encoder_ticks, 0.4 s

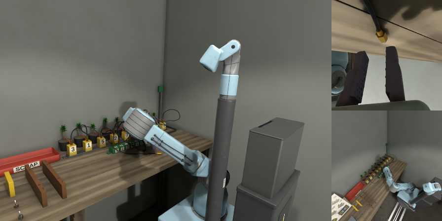R joints -63 53 -86 110 -2 92 69, 443 14 52, -32 -39 -86, 77 -63 0, 24. Torso joints 326. Base. Camera -342 725 510, 68 -69 -23, -70 -71 5
1330,2656,1064,3296,2020,3090,2829,24,326,0,0,2048

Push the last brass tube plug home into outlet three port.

1335,2663,1070,3304,2037,3073,2830,24,326,0,0,2048
